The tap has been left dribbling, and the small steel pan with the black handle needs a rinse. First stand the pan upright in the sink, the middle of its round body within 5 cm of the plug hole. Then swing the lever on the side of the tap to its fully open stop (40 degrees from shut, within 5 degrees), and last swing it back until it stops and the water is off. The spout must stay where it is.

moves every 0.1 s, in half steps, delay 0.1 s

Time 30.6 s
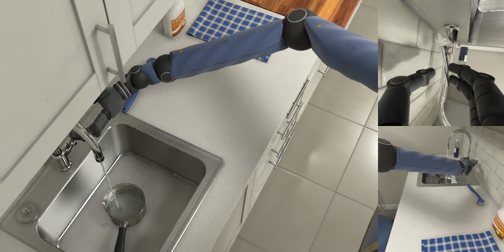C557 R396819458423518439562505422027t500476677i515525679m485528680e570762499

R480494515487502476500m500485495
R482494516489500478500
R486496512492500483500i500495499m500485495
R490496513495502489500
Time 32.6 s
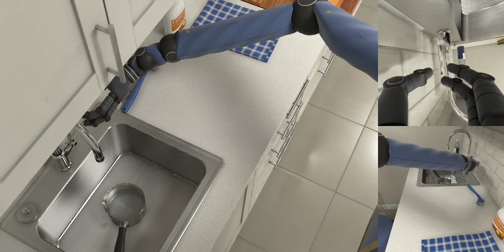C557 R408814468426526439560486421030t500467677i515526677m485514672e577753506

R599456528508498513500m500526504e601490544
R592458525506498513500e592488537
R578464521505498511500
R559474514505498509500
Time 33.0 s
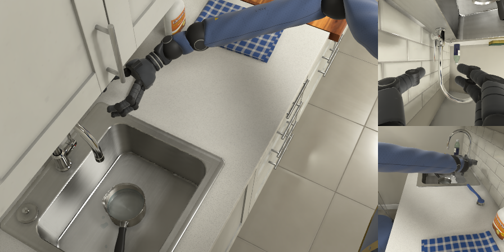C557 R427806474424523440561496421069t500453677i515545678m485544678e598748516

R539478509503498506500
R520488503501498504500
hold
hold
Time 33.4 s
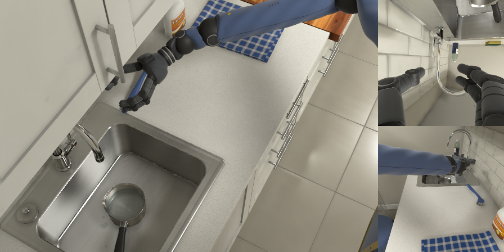C557 R434803476423521440562500421070t500453677i515546678m485545678e607746520

hold
hold
R503496496
hold
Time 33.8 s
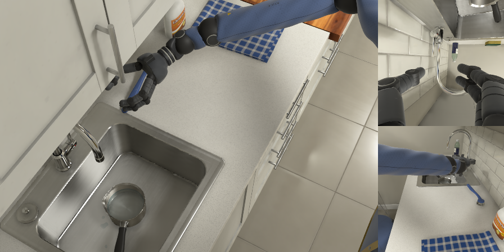C557 R434803476423521440562500421070t500453677i515546678m485545678e608747520

hold
hold
hold
hold
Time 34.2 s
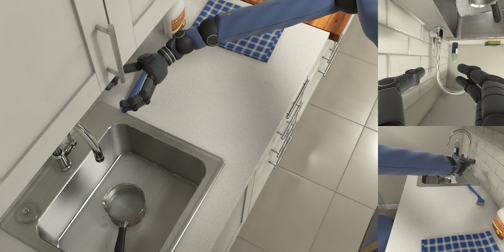C557 R434803476423521439562500422070t500453677i515546678m485545678e608747520

hold
hold
hold
hold
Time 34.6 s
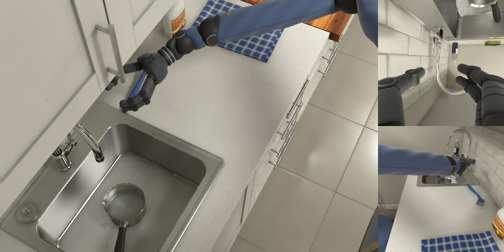C557 R434803476423521439562500422070t500453677i515546678m485545678e608747520

hold
hold
hold
hold
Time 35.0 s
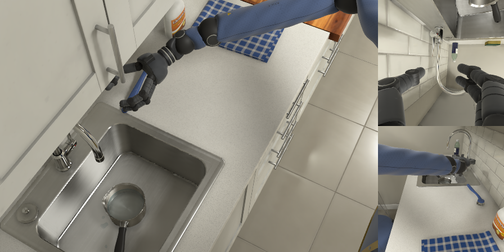C557 R434803476423521439562500422070t500453677i515546678m485545678e608747520

done
